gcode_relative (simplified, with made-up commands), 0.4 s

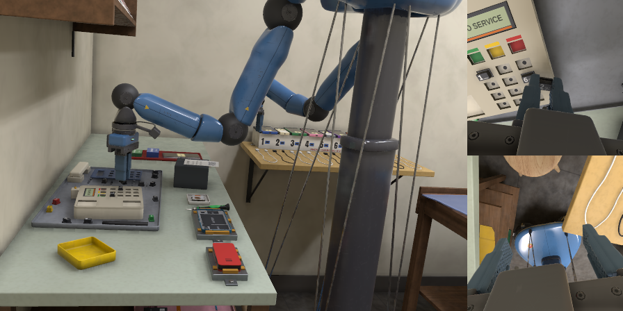R 567 -66 136, 0 0 -100, 0 -100 0, 94. L 226 622 75, 1 -1 -100, 67 -74 1, 16. Base. Camera -1040 1137 441, 80 -57 -21, -56 -82 8

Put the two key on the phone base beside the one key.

T2 G91 G1 X-35.7 Y39.4 Z-5.3 A0.3 B0.2 C23.3 S12.4
